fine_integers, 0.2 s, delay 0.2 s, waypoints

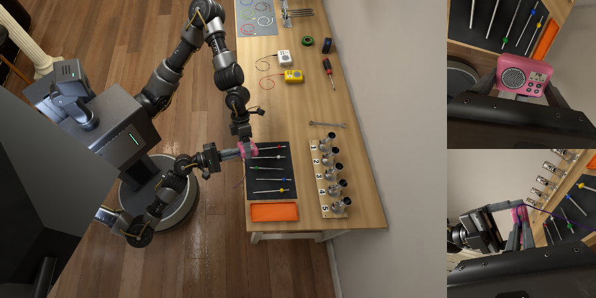R 472 316 171, 54 84 -2, 49 -33 -81, 7. L 486 350 164, 48 -33 -81, 69 -43 58, 89. Camera 766 16 1063, -34 28 -90, 72 69 -6
47219,31605,17084,-16677,-498,-9280,666,48632,35022,16402,22439,12387,3657,8928

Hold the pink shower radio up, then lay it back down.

47117,31521,17121,-16651,-511,-9270,2966,48705,35158,16471,22435,12469,3680,7956
